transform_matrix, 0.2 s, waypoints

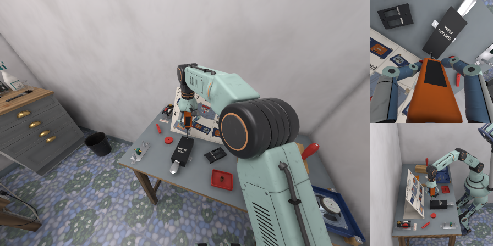R 557 196 189, 0 0 -100, 24 97 -1, 42, tips 0 -28 145, 33 12 146, -18 15 144. Base. Camera 60 210 617, 75 0 -66, 0 -100 0
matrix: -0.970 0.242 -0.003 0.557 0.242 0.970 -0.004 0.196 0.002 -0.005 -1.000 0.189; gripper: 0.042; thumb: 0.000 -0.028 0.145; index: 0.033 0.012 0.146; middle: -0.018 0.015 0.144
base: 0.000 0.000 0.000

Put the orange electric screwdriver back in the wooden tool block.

matrix: -0.970 0.241 -0.002 0.557 0.241 0.970 -0.004 0.196 0.001 -0.004 -1.000 0.201; gripper: 0.027; thumb: 0.000 -0.011 0.138; index: 0.007 -0.001 0.135; middle: 0.003 0.003 0.133
